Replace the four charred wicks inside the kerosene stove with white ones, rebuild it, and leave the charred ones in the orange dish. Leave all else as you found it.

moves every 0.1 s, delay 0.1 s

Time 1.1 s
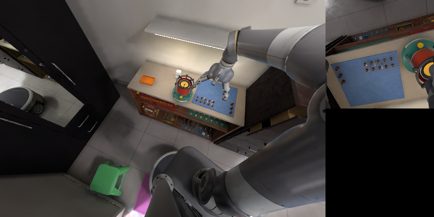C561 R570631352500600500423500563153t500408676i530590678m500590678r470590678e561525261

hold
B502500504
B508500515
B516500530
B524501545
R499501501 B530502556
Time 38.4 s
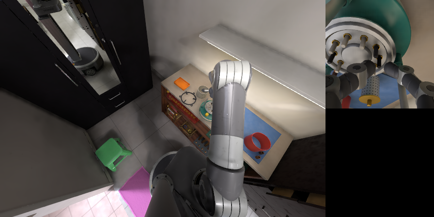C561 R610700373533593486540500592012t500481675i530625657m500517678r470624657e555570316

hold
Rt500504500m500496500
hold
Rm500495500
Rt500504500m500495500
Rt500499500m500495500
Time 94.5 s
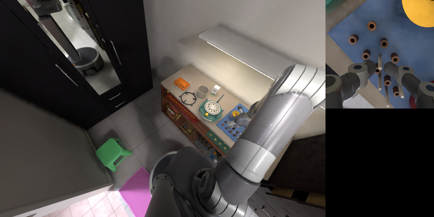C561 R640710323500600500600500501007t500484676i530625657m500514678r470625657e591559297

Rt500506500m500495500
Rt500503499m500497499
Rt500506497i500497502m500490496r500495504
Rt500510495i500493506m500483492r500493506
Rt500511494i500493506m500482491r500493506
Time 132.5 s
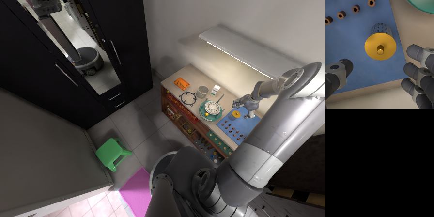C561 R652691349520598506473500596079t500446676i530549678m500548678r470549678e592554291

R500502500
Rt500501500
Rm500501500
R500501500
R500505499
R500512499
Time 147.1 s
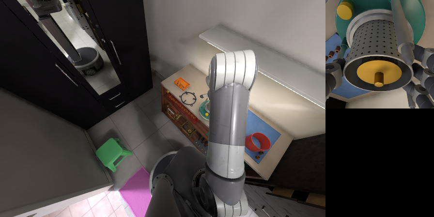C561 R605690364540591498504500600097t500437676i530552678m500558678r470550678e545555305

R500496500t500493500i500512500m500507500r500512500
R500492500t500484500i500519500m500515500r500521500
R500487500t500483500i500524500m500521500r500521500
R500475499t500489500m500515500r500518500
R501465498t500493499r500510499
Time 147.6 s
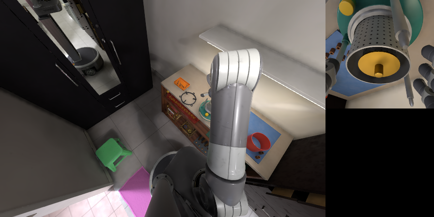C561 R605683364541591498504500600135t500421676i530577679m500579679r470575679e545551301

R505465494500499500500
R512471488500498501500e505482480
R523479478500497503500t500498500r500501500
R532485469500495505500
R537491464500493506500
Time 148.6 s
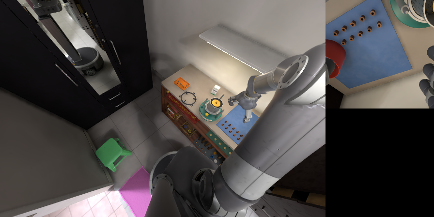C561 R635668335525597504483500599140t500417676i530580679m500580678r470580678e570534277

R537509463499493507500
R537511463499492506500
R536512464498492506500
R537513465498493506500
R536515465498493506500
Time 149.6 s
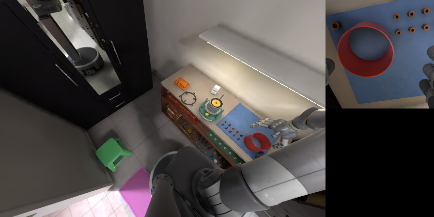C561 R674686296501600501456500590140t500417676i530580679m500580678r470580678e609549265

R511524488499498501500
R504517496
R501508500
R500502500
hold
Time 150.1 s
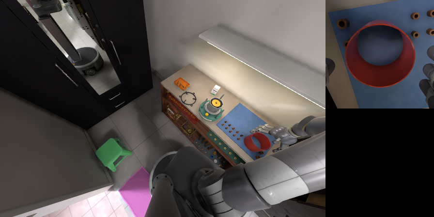C561 R677694293500600500455500589140t500417676i530580679m500580678r470580678e615554265

hold
R500504501
R499510500
R499516500
R500519500
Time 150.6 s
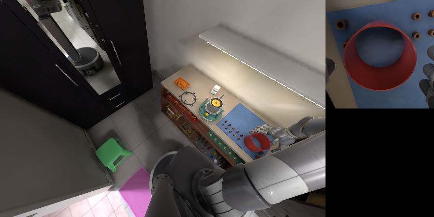C561 R677699293500600500455500589140t500417676i530580679m500580678r470580678e616556266

R500515500
R500511500
R500505500
hold
hold
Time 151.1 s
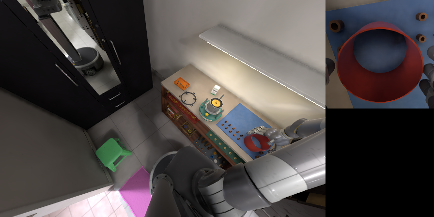C561 R677704293500600500455500589139t500418676i530580679m500580678r470580678e618559267

Rt500505500i500497500m500497500r500496500
Rt500513500i500489500m500489500r500488500
Rr500488500
Rt500508500i500490500m500490500r500488500
Rt500493500i500489500m500502500r500488500
Ri500489500r500500501
Rt500501501i500502500m500498500r500501500
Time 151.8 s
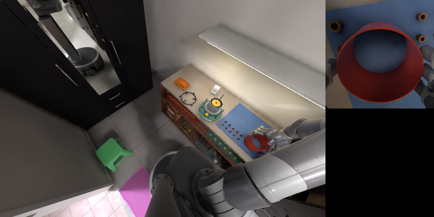C561 R677704293500600500455500589127t500423676i530564678m500573678r470564678e618559267

Rt500509501i500503500m500494500r500499500
R500499500t500513502i500501500m500492501r500495500
R499493501m500495501
R498484501t500513501i500494500m500490501r500492500
R494474505
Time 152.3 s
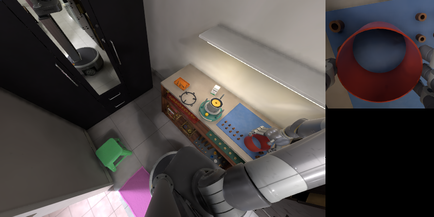C561 R676702293500600500455500589122t500426677i530565678m500571678r470565678e617557266

R488467512r500491500
R481464519500499500500
R476464523500498500500
R473466525500498500500
R472468527500498501500
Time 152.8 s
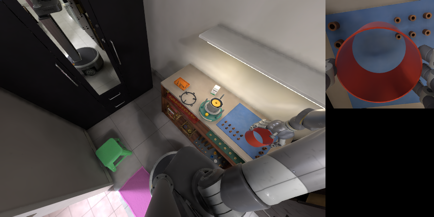C561 R667683302501600500453500588122t500426676i530564678m500570678r470564678e603545266

R471470529500498501500
R471471529500498500500
R471472529499498500500
R470473530499498501500
R470475531500498501500
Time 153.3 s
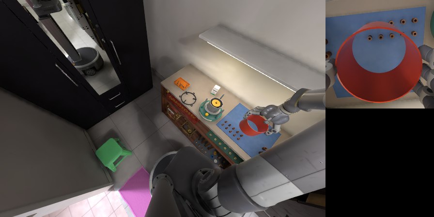C561 R651667318501600500450500586122t500426676i530564678m500570678r470564678e590537268

R470476532
R469478532500498500500
R468479533500497500500
R468481533
R468482533500498501500e485499510
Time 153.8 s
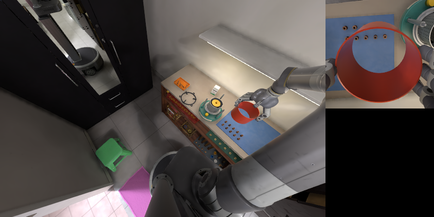C561 R633655336501600500446500584122t500426676i530564678m500570678r470564678e580534270

R467484534
R466488535500498500500
R466492535500498500500
R468496534500498500500
R472504529
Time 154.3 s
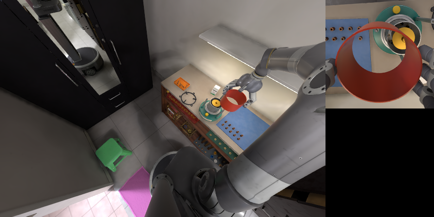C561 R614648356500600500444501583122t500426676i530564678m500570678r470564678e574536278

R478511522501499500500
R487514513
R495512505
R500507501
hold
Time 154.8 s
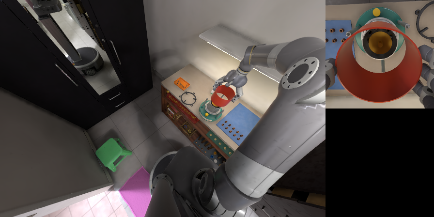C561 R606654364500600500443500582122t500426676i530564678m500570678r470564678e573539283

R500499499
hold
hold
hold
R500506501
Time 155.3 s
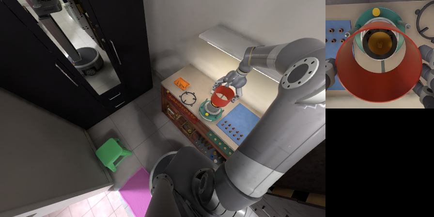C561 R606654364500600500443500582122t500426676i530564678m500570678r470564678e573539283

R500513501
R500522501
R500528500
R500531500
R500532500
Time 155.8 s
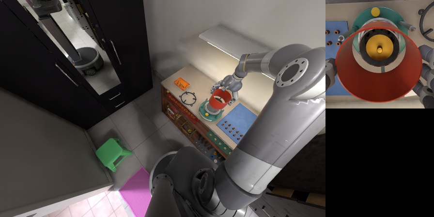C561 R606667365500600500443500582122t500426676i530564678m500570678r470564678e576543288

R500532500
R500531499
R499526499
R499520500
R500514500
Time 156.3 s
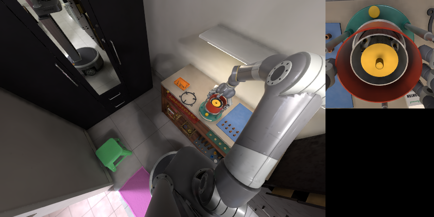C561 R606683364500600500443500582122t500426676i530564678m500570678r470564678e579550294

R501509500
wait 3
Rt500510501i500497500m500494500r500495500
Rt500503500i500499500m500498500r500498500
Rt500499500i500501500m500501500r500501500
R500499500t500498500i500502500m500502500r500502500
R500498500t500497500i500504500m500503500r500503500
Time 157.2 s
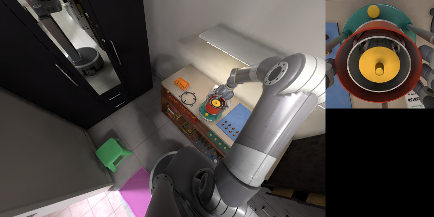C561 R606685364500600500443500582125t500424676i530565678m500571678r470565678e580551295

R500497500t500496500i500505500m500504500r500504500
R500492500t500492500i500514500m500510500r500515500
R499487500t500495500i500512500m500507500r500513500
R498479501t500498500m500503500
R496473504500498500500
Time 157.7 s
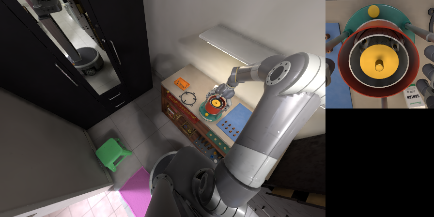C561 R606681364500600500443500582141t500416675i530579678m500580678r470579678e578548292

R487473512500495500500t500501500
R477477522499491500500
R468485530499487500500
R463493534500485500500
R463502535500485500500
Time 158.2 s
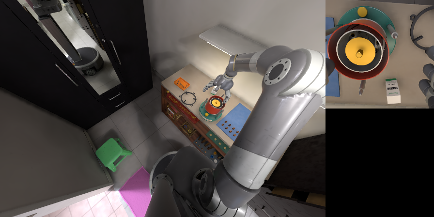C561 R594669375500600500430500571139t500417675i530580678m500580678r470580678e573548295

R464511534500485500500
R466521532500484500500
R469528529501484500500
R474536524501485501500e491530525
R479542519501486500500e493532524
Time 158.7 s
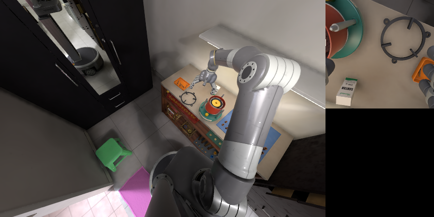C561 R575679393500600500412500547140t500417675i530580678m500580678r470580678e568563309

R485547514501486500500e498532521
R490549510501488500500e501532518
R496547505501492500500e503530515
R499543501501496500500e503525511
R500531500e502518507
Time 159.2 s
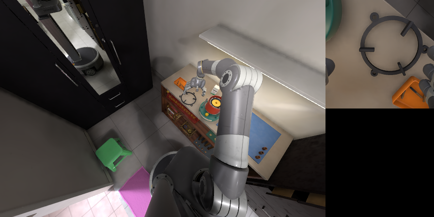C561 R568705399500600499404501527139t500417675i530580678m500580678r470580678e567580319

R500519500e501511504
R501508500e501504502
hold
hold
hold
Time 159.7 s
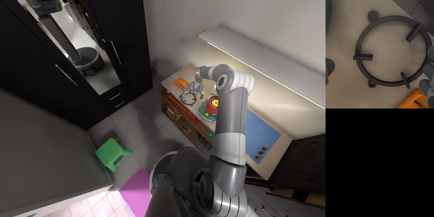C561 R569713399500600500404500527139t500417675i530580678m500580678r470580678e568584320

R500502500t500505501i500496500m500495500r500495500
R500505499t500513501i500489500m500488500r500488500
R500507499500499500500i500489500m500488500r500488500
R500508499t500509500i500489500m500490500r500495500
R500511500t500505500i500496500r500495500
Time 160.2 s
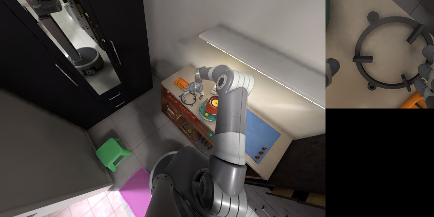C561 R568715399500600500403500526117t500428676i530569678m500568678r470568678e568585321

R500512500t500504500i500496500m500497500r500496500
R500512500t500498500m500497500
R500509500t500510501i500491500m500491501r500491501
R500506500t500501499i500499500m500499500r500499500
R500504500t500510500i500495500m500496500r500495500
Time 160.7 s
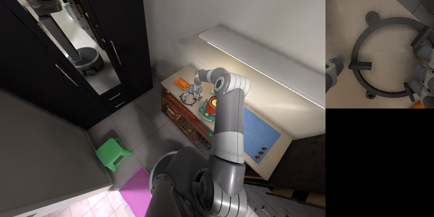C561 R568721399500600500403500526103t500434677i530561678m500560678r470561678e568589322

Rt500499499i500503500m500504500r500503500
R500501499
R500500499
hold
Rt500505500i500496500m500497500r500496500
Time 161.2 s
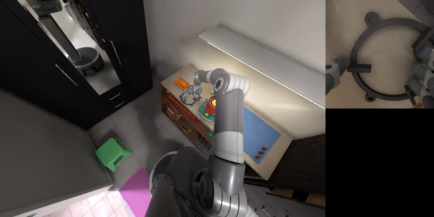C561 R568722399500600500403500526106t500434676i530563678m500563678r470563678e568590322

R500500500t500507500i500490500m500490500r500490500
Rt500506500i500496500
Rt500502500i500501500m500496500r500496500
Rt500499500i500499500r500499500
Rt500506500i500494500m500498500r500497500
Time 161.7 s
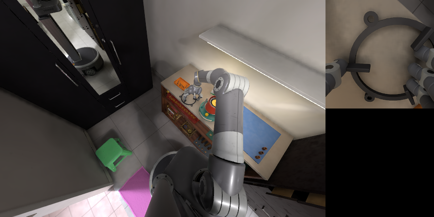C561 R568722399500600500403500526095t500438676i530559678m500555678r470557678e568590322

Rt500512500i500491500m500495500r500494500
Rt500515500i500491500m500494500r500493500
R500499500t500516500i500489500m500493500r500490500
R500492500i500488499m500494499r500489499
R500484500t500516499r500488499
R500471500
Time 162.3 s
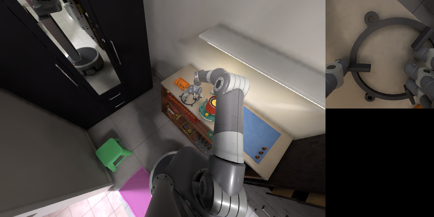C561 R568720399501600500403501526083t500440676i530558678m500547678r470557678e568587321

R500459500i500488500
R501452499
R502450497t500514500
R505449494
R508450491
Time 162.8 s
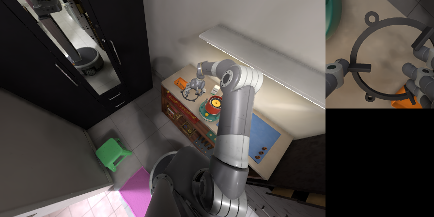C561 R569697398501600501403501526082t500441676i530558678m500546677r470557678e568571314

R513452487t500513500m500501501r500489500
R517454484
R521458481
R525462478m500499500
R530469474t500515499
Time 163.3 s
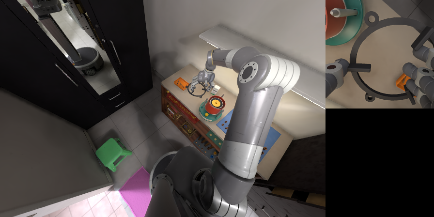C561 R578672389501600501403501526083t500441676i530558678m500547678r470557678e572554301

R534475472
R536483471499499501500
R538490470
R539498469
R539504470
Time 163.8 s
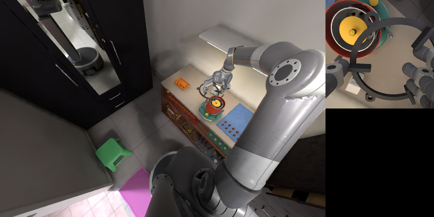C561 R598662374500600500403500525082t500441676i530558678m500546678r470557678e579545288

R534510473e510498490
R528514479
R516515488t500513500
R507512494
R502506498
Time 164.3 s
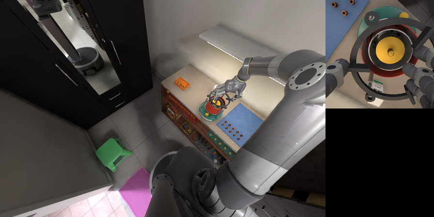C561 R612669362500600500403500525082t500441676i530558678m500546678r470557678e584545285

hold
hold
hold
R499503500
R499507500
